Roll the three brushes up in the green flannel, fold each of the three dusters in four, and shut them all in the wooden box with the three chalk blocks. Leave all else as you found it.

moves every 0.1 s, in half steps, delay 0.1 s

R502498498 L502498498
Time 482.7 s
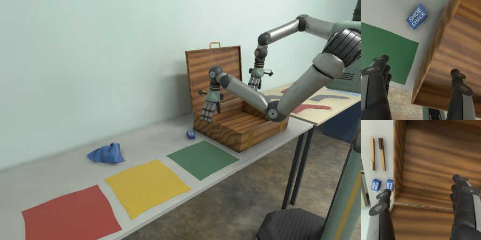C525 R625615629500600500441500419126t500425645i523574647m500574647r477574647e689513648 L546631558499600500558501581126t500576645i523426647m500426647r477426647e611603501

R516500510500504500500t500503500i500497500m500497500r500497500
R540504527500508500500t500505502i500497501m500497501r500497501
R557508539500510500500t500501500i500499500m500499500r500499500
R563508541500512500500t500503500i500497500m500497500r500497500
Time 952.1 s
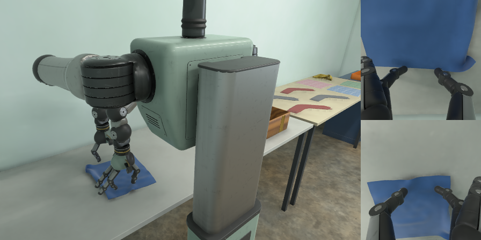C525 R445666449499600498416498446057t500462645i523603629m500537647r477603629e482559503 L412665499501600500416500446057t500538645i523400631m500463647r477397629e397548442

hold
L502498498
hold
hold
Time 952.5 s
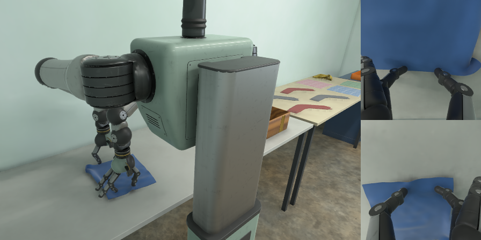C525 R445667449498600498416497446057t500462645i523603629m500537647r477603629e482560503 L412667499500600500416500446057t500538645i523400631m500463647r477397629e398549442

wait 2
R504502500 L504502498
R504504500 L504506498
R502506498 L502508500
R502506498 L502506500
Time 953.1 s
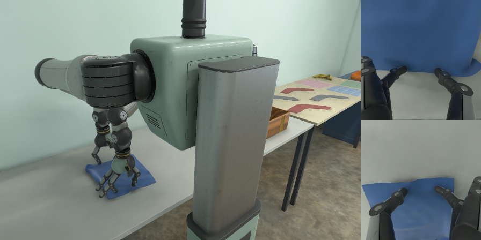C525 R445668449498600498416497446057t500462645i523603629m500537647r477603629e482560503 L412668498500600500416501446057t500538645i523400631m500463647r477397629e398549442

R502504500 L502504500
R502504500 L502504500
R502506500 L502508498
R502506500
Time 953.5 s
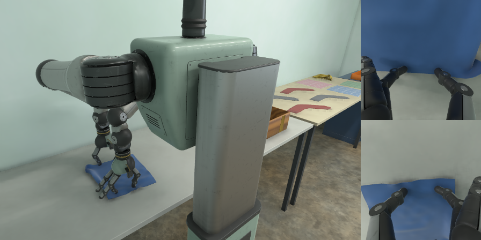C525 R445669449498600498416498446057t500462645i523603629m500537647r477603629e482561503 L412669499501600500416501446057t500539645i523400631m500464646r477397629e398550442

R502506500t500499500
L502506498m500499501
Lm500498501
hold
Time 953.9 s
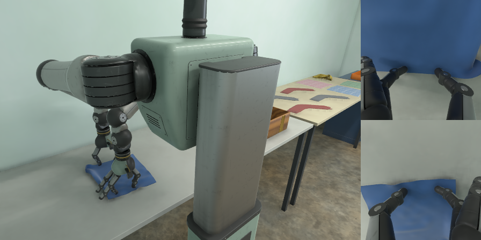C525 R445669449498600499416498446057t500462645i523603629m500537647r477603629e482561502 L412669499500600501416501446057t500539645i523400631m500464646r477397629e398551442

Rt500499500
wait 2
R500504498t500503500m500497500 L500506498t500497500i500498498m500503501
R498504498t500505500m500495500 L498506496t500495500m500505500
R496504496 L496506494500500498500
R496504496m500495500 L494506494t500495500
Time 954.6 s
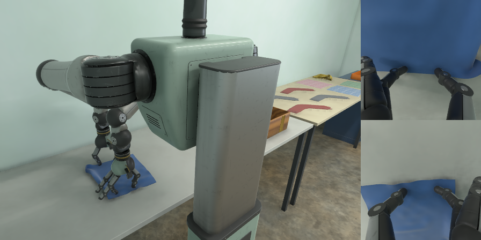C525 R445669448498600499416498446055t500462645i523603629m500535647r477603629e482561502 L412669499501600501416501446055t500537645i523401632m500465646r477397629e398551441

R496504496498500502500t500505500m500495500 L494506494t500495500m500505500
R496504496m500495500 L496506494t500496500m500504500
R496504496m500495500 L494506494t500496500m500504500
R496504494t500505500m500495500 L494506494t500496501m500504501
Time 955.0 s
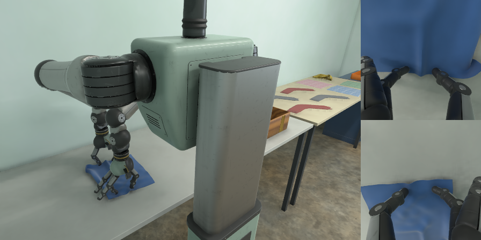C525 R444669448498600498416498446048t500465644i523603629m500530647r477603629e481561501 L410669498501600501416501446047t500533644i523401632m500468646r477397629e397551441

R494504494m500495500 L494506492t500496501m500504501
R494504494m500495500 L494506492502502498500t500496501m500504501
R496504496t500504500m500495500 L494506492t500496500m500505500
R496504496498500502500t500504500m500495500 L494506494t500496501m500506500
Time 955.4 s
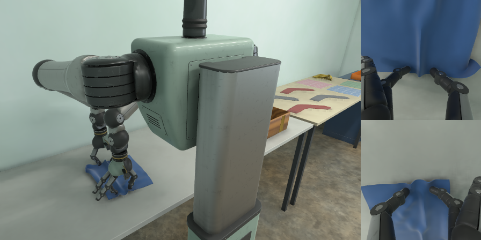C525 R443669447498600498416498446040t500467644i523603629m500525646r477603629e481562500 L409669497502600501416502446039t500528645i523401632m500471647r477397629e396550439

R494504496m500495500 L496508494t500496501m500506500
R494504494t500504500m500495500 L496506494t500496501m500505500
R496504494m500496500 L496506494500500498500t500496501m500505500
R496504496498500504500t500504500m500496500 L496506494t500496500m500505500
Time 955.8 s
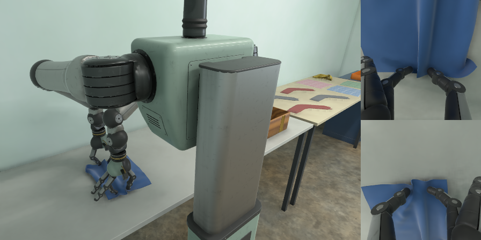C525 R441669446498600498416497446033t500468644i523603629m500519646r477603629e480562499 L408669496502600501416502446028t500522645i523401632m500476647r477397629e395550438

R496504496m500496500 L496506494t500496500m500505500
R496504496t500504500m500496500 L496506494t500496501m500505500
R494504494m500496500 L496506494m500505500
R494504494t500504500m500496500 L496506494502500498500t500497501m500505500
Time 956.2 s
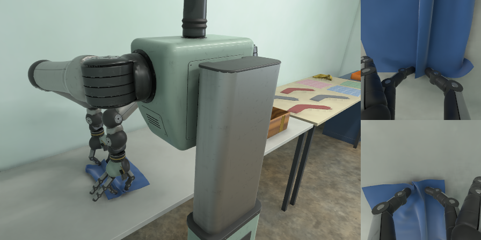C525 R440669445497600498416496446027t500470644i523603629m500515646r477603629e480562499 L407669495503600501416503446018t500516644i523401632m500481647r477397629e394550437

Rt500504501m500496501 L496508494t500496500m500505500
Rm500496501 Lt500496501m500505500
Rt500504500m500496500 L502506498t500497501m500505500
Rt500504500m500494500 Lt500497501m500505500
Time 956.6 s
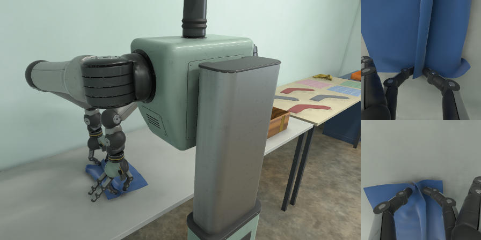C525 R439669445497600498416496446019t500473645i523603629m500510647r477603629e479562498 L405669495503600502416504446007t500511644i523401632m500487647r477397629e393550436

Rt500505500m500494500 Lt500496500m500505500
Rm500495500 Lt500496500m500505500
Rt500504501m500494500 Lt500495500m500506500
R502506500t500504501 Lt500496498m500507497
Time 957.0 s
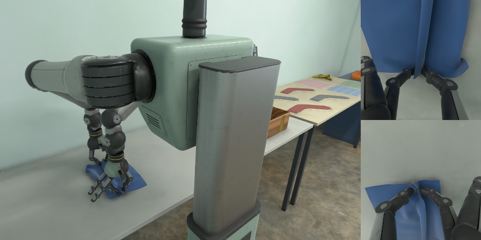C525 R439669445497600498416496446010t500477645i523603629m500505647r477603629e480562498 L406669495503600502416504446003t500509645i523401632m500489647r477397629e393550436

Rt500504500 Lt500486493i500499499m500522489r500504504
Rt500505500 Lt500478487i500502502m500534479r500506505
Rt500509497i500499501m500486493r500498502 Lt500475486i500505504m500537476r500506505
Rt500518493i500496504m500473483r500495504 Li500506505r500506505
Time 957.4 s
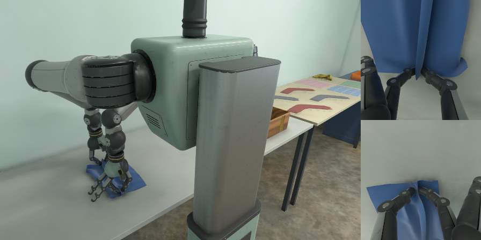C525 R439669445497600498416496446004t500480645i523603629m500501647r477603629e480562498 L406669495503600502416504446000t500508644i523403634m500491646r477401633e393550436

Rt500525488i500493506m500465473r500494505 Li500506505m500536477r500506505
Ri500493506r500494505 Li500505504r500507505
Ri500493505r500494505 Lr500507505
R502500500500500500500i500494505m500467475r500494504 Li500502502
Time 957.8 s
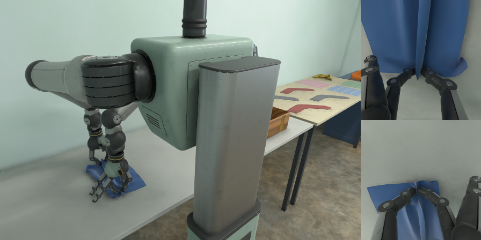C525 R439669445497600498416496446000t500481644i523597634m500499646r477597633e480562498 L406669495503600502416504446000t500508644i523409638m500491646r477407637e393550436

Rt500521491i500497502m500472480r500497502 Lr500505503
Rt500515496i500504497m500489492r500504497 Lr500503502
R504498502t500506500i500508493m500510500r500509493 Li500501501
R504496502i500509493m500511501r500509493 Li500503502r500502501
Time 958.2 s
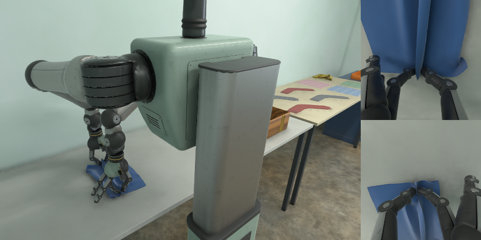C525 R439669445497600498416496446000t500482644i523593637m500499646r477593636e479562498 L406669495503600502416504446000t500508644i523411640m500491646r477413641e393550436

R504494502t500502501i500507494m500514501r500506495 Lr500501500
R506492502t500502501 Li500501500
R506490502t500498500 Lr500502501
R506490502502502498500t500499500i500502498m500501500 Li500500499r500504502
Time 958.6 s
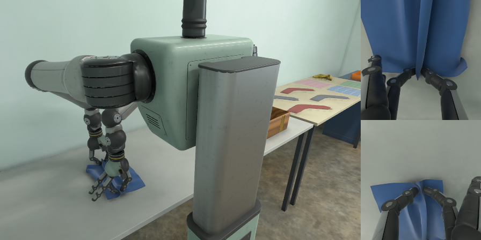C525 R440668445497600498416496446011t500486645i523601631m500514647r477602630e480561499 L406669495503600502416504446000t500508644i523414642m500491646r477415642e393550436

R506490502t500496500m500502500 Li500504502
R504490502t500498500m500499500 Li500506503
R504490502t500496500m500503500 Li500506503r500503501
R506490502t500499500m500499500
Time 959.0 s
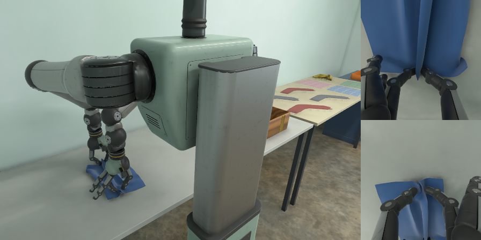C525 R440666445498600498415497447014t500484645i523600631m500516647r477602629e480560499 L405669495504600502416504446000t500508644i523417643m500491646r477418644e393550436

R506490502500498498500t500496500i500503497m500503500 Li500504501r500503501
R504490502t500499500m500500499
R502488500502500498500t500496500m500504500
R502488500t500494500m500506500
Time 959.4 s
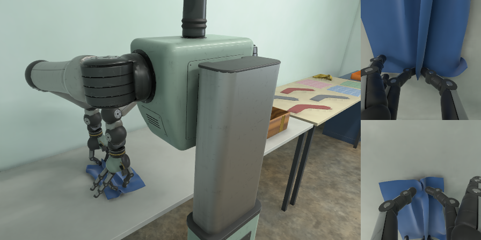C525 R441664446499600499416498446018t500481645i523600631m500517646r477602629e480559500 L406669495503600502416504446000t500508644i523423645m500491646r477422645e393550436

R500492500t500491500m500510500
R502496500t500489500m500511500
Rt500488500m500512500
Rt500487500m500512500
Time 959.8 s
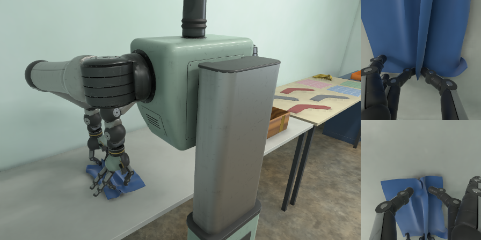C525 R441663446499600499416499446034t500474645i523600631m500525647r477602629e479558499 L406669495503600502416504446000t500508644i523423645m500491646r477422645e393550436

Rt500490500m500510500
hold
Rm500503500
R500500502
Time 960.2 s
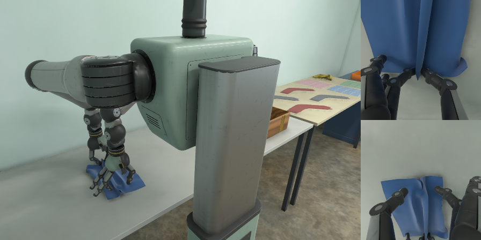C525 R441663446499600499416499446057t500462645i523600631m500537647r477602629e479558499 L406669495503600502416504446000t500508644i523423645m500491646r477422645e393550436

hold
R502500500
hold
hold
L502492500498498502500
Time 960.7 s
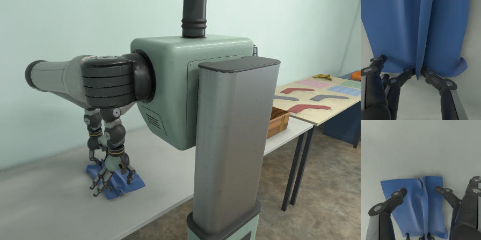C525 R441663446499600499416499446059t500461645i523600631m500538647r477602629e479558499 L406669495503600502416504446000t500508644i523423645m500491646r477422645e393550436

L504486498
L504478500498498502500
L504474498498498502500
L504468498498498502500
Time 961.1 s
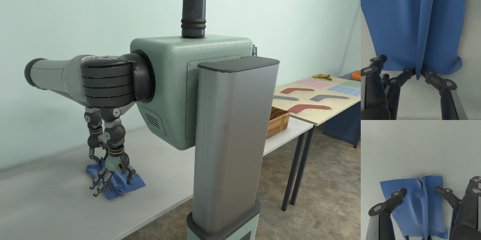C525 R441663446499600499416499446060t500461645i523600631m500538647r477602629e479558499 L406666495502600501417502445000t500508645i523423645m500491646r477422645e393548436

L502468500498498502500
L502468500498498502500
L504472498498498502500
L502480500
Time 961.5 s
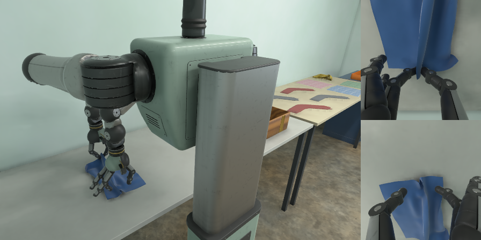C525 R441663446499600499416499446060t500461645i523600631m500538647r477602629e479558499 L406659495501600500417501444000t500508645i523423645m500491646r477422645e392544436

hold
hold
hold
R492500512500498500500t500501500i500502498m500499500
R482504524500494500500t500505499m500492499r500499501 L504498498500500502500
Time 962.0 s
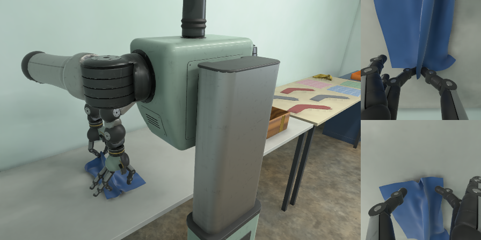C525 R441663446499600499416499446060t500461645i523600631m500538647r477602629e479558499 L406658495501600499418500443000t500508645i523423645m500491646r477422645e392543436

R480506530500494500500t500502500m500499500r500501500
R482508526502494500500t500504500m500497500
R486510520t500502500m500498500
R490512514500498502500t500508499i500501499m500488498r500498502
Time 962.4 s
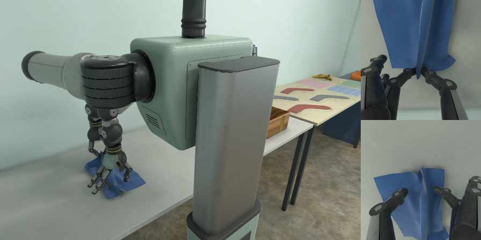C525 R437664452500600500418500443054t500464645i523599632m500535646r477603629e479558500 L406658495500600499418499443000t500508645i523423645m500491646r477422645e392543436

R494516510t500502500i500503497m500498500r500501499
R498518506t500504500m500495500r500501499e504520498
R500512502t500500501m500503501
Ri500503498r500502498
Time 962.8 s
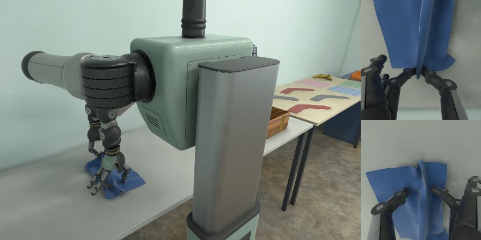C525 R435668454499600500419499442044t500468645i523599633m500529646r477601630e480560500 L406658495500600499418499443000t500508645i523423645m500491646r477422645e392543436

hold
Ri500504496
Rt500503499m500498500r500502498
Rt500506499i500502498m500495500
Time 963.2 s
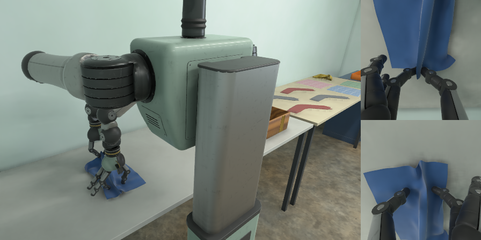C525 R435669454499600500419499442045t500468645i523601631m500530646r477601631e480561500 L406658495500600499418500443000t500508645i523423645m500491646r477422645e392543436

R502500498
Rt500505500m500495500r500502498
R500500498t500505500m500496500
Rm500496500
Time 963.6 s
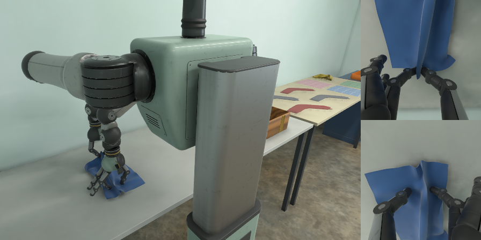C525 R434669454499600500419499442034t500473645i523603629m500525646r477600631e480561499 L406658495500600499418500443000t500508645i523423645m500491646r477422645e392543436

R500498498t500505500m500496500
R502500498498500502500t500505500m500496500
R502500498m500496500
Rt500505500m500496500
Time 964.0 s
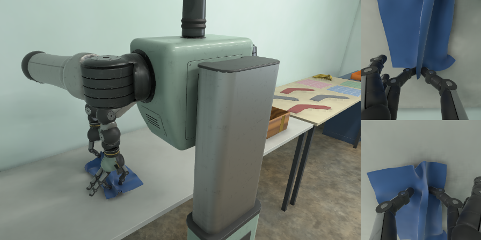C525 R434669453499600499419499442026t500477645i523603629m500521646r477600631e480561499 L406658494500600499418500443000t500508645i523423645m500491646r477422645e392543436

Rt500505500m500496500
Rm500496500
Rt500505500m500496500
Rt500505500m500496500
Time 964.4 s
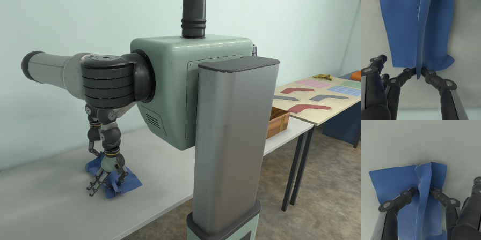C525 R434669453499600499419498442017t500482645i523603629m500517646r477600631e480561500 L406658495500600499418500443000t500508645i523423645m500491646r477422645e392543436

Rm500495500
Rt500505500
Rt500505500m500495500
Rt500505500m500495500
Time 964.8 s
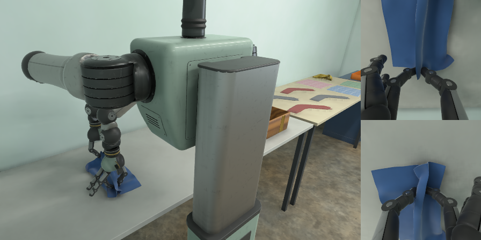C525 R434669453498600499419498442008t500487645i523603629m500512646r477600631e480561500 L406658495500600499418500443000t500508645i523423645m500491646r477422645e392543436

Rt500505500m500495500
Rt500505500m500495500
Rt500506500m500494500
Rt500507499m500493499
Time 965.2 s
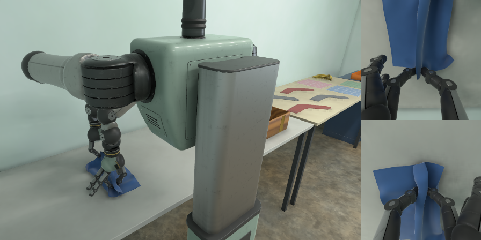C525 R434669453498600499419498442001t500490646i523603629m500509647r477600631e480561500 L406658495500600499418500443000t500508645i523423645m500491646r477422645e392543436

Rt500511495i500498502m500484493r500501499
R502500500t500521488i500494505m500470482r500498501
Rt500528482m500460472r500495504
Rt500528483i500494505r500494505
Ri500494505m500461474r500495504
